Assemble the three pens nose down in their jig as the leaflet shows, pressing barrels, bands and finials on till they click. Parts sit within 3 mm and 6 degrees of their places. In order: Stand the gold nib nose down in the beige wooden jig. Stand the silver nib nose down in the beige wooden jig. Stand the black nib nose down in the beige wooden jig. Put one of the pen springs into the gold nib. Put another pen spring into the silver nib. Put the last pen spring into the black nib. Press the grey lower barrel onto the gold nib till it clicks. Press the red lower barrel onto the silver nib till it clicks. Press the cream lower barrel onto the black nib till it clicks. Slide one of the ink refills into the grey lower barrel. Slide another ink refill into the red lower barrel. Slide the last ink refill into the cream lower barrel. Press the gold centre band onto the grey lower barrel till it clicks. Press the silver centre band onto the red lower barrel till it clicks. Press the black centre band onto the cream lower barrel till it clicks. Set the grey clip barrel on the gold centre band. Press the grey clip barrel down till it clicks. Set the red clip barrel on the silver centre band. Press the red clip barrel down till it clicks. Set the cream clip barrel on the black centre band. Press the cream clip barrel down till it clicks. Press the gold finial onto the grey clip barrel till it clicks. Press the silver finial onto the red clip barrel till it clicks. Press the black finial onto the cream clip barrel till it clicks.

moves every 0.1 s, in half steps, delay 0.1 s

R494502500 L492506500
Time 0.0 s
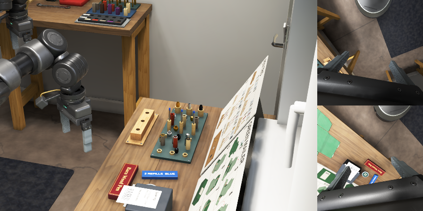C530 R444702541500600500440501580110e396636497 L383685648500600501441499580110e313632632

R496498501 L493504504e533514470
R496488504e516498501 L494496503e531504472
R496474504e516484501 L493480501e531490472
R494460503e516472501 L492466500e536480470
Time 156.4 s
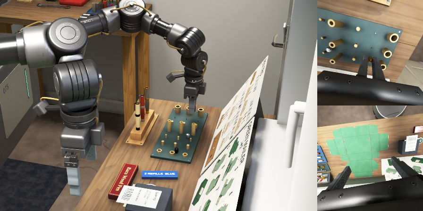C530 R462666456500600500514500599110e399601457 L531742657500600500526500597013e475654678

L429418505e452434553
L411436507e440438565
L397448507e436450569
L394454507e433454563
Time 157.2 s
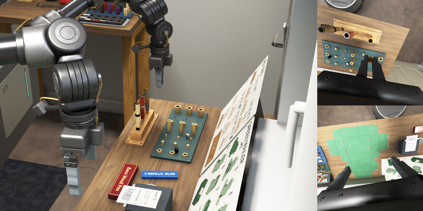C530 R462666456500600500514500599110e399601457 L497718659501600500526500597013e451635701

L462500501e480490514
hold
hold
hold
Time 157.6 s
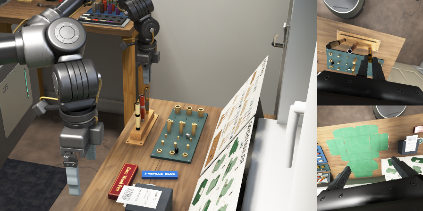C530 R462666456500600500514500599110e399601457 L490717660500600500525500597013e448634703

hold
L499510499
L499518499
L499520499
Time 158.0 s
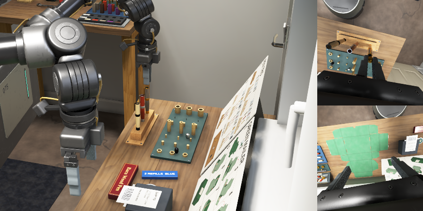C530 R462666456500600500514500599110e399601457 L490719659500600500525500597013e449635703

L500516500
L501514501
L501514501
L500516503
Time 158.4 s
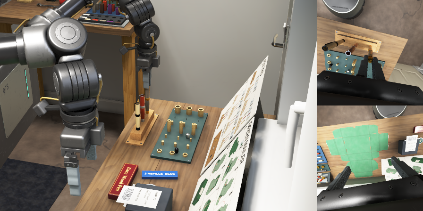C530 R462666456500600500514500599110e399601457 L490722659500600500526500597013e450636703

L500520503
L500520506
hold
hold
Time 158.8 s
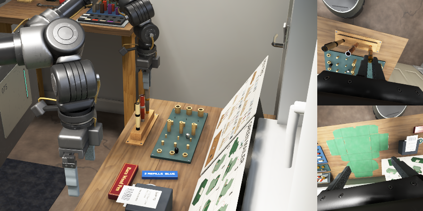C530 R461666456500600500514500599110e399601457 L490722659501600500526500597013e450637703

hold
hold
L500518503
L500514503
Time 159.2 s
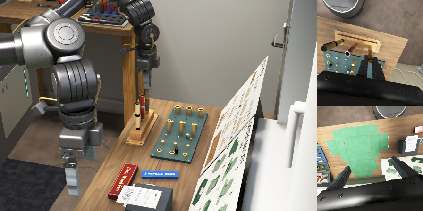C530 R462666456500600500514500599110e399601457 L490722659501600500526500597013e450637703

L500508503
L500502503
L500496500
L500492500
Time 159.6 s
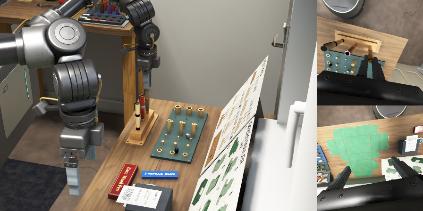C530 R462666456500600500514500599110e399601457 L490722660500600500526500597013e450637703

L499492499
hold
hold
hold
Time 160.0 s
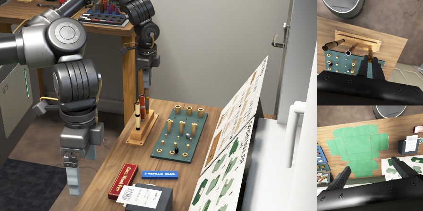C530 R462666456500600500514500599110e399601457 L490721659500600500526500597013e450636703

L500504500
L497506500
L496506499
L496504499500500500510
hold
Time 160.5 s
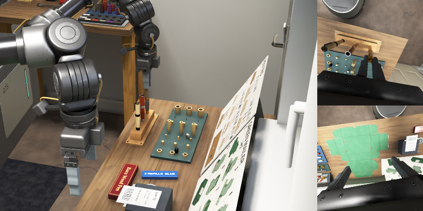C530 R462666456500600500514500599110e399601457 L490722659500600500526500597013e450637703

L500502500
hold
L500498500
L500480500
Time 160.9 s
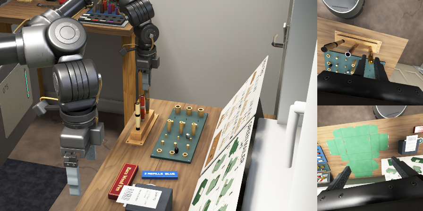C530 R462666456500600500514500599110e399601457 L490722659500600500526500597023e450637703

L503462497
L521452479500496500500e506466472
L544454459500492500500e527462448
L568470438500492500500e548470427
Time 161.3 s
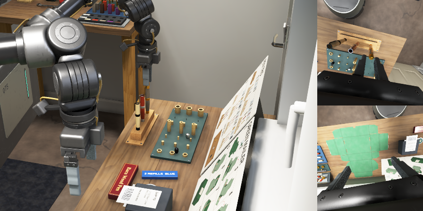C530 R462666456500600500514500599110e399601457 L492715657500600500524500597023e451631698

L580490427e561484414
L585500424500498500500e564494406
L584500425500498500503e560500404
L582500427e556504400
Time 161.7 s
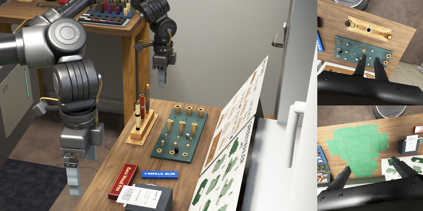C530 R462666456500600500514500599110e399601457 L508713643500600500521500598023e464629679

L581504428499498499500e551508398
L568526438499496499500
L551550455
L527568479501496499500
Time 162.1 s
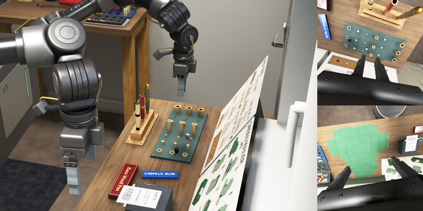C530 R462666456500600500514500599110e399601457 L524717628499600500519501598026e473634662

L510574496
L501578501
L499578501
L500576500e515558513
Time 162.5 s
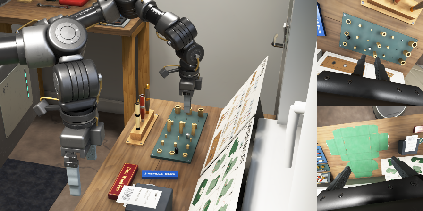C530 R462666456500600500514500599110e399601457 L525733627500600500517500598026e477643661

L500574500e516556507
L500564500
L500548500
L499526499
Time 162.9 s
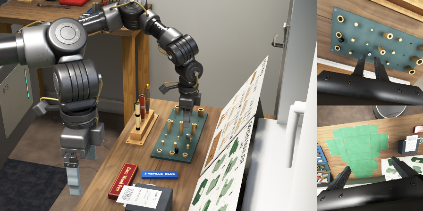C530 R462666456500600500514500599110e399601457 L525745627500600500518500598026e480653662

hold
hold
hold
hold
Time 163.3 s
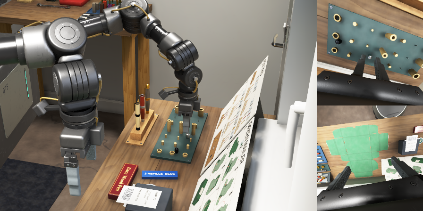C530 R462666456500600500514500599110e399601457 L525747627500600500518500598026e480654662

L500514503
L501528501
L500538500
L501534499e506534503
L500522500e504530504
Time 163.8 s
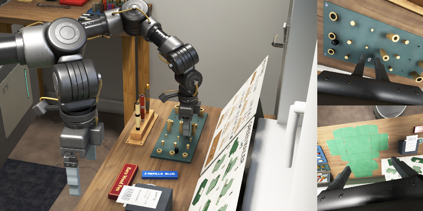C530 R462666456500600500514500599110e399601457 L525753627500600500518500598026e481658662

L499510501e501516504
Le500504503
hold
hold
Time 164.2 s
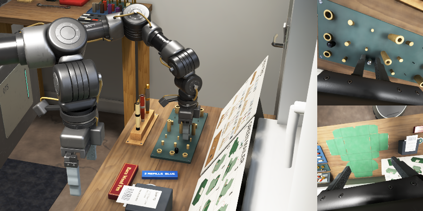C530 R462666456500600500514500599110e399601457 L525755627500600500518500598026e481661663

L500500500500500500474
hold
hold
hold
hold
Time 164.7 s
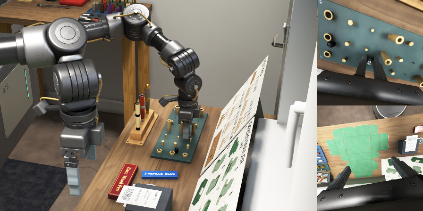C530 R462666456500600500514500599110e399601457 L525755627500600500518500598013e481661663

hold
L500496500
L500480500
L500460500
L499430501
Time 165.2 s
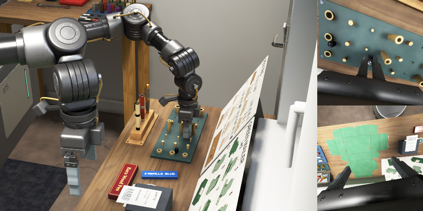C530 R462666456500600500514500599110e399601457 L525751627500600500518500598012e481658663

L494408503500502500500e484440507
L489394506500504500500e479428510
L477392508e473426515
L462396515499504501500e463418525
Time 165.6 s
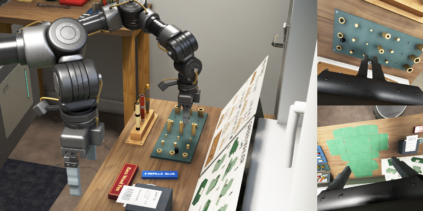C530 R462666456500600500514500599110e399601457 L524734628501600500519500598012e477645666

L448408524e456426541
L429430534501504501500e450442558
L411452541501504501500e444450566
L401476545501504501500e440466579
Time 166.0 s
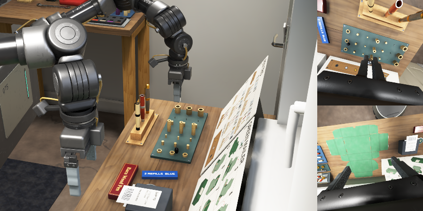C530 R462666456500600500514500599110e399601457 L510716634501600500522500598012e467632677

L398494545499504501500e444484577
L405504543499506501500
L415508539500506503500
L433512529
